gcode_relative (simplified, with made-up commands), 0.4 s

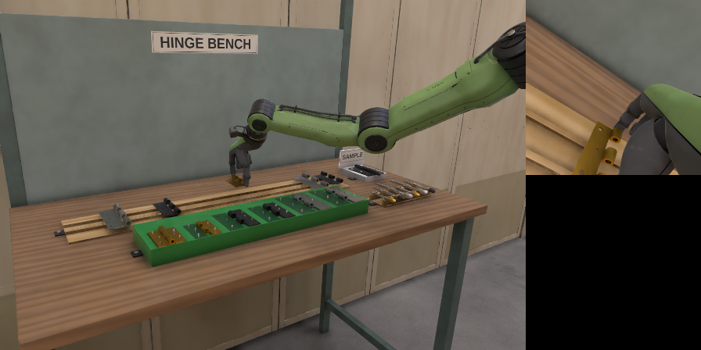R 551 -608 70, 0 -1 -100, 22 -97 1, 45, tips 15 7 124, 15 89 126, 6 45 63, -11 43 55. Base. Camera 784 515 431, -25 -92 -29, -97 25 2

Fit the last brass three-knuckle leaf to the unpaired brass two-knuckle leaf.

G91 G1 X-20.8 Y31.9 Z15.0 A0.4 B-2.9 C-9.3 S30.3
